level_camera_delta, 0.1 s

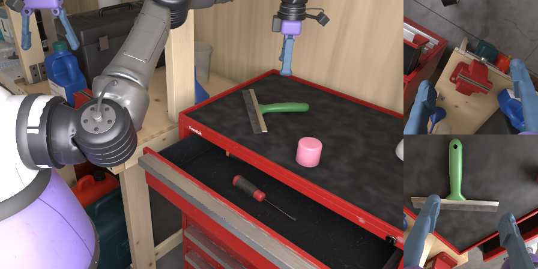R 223 393 953, 0 100 -1, -15 -1 -99, 80. L -358 314 875, 0 100 0, -100 0 1, 100. Camera 562, 0 55 84, 100 0 0

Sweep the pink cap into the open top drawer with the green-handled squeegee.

R513532530501484500500 L500500500500500500500
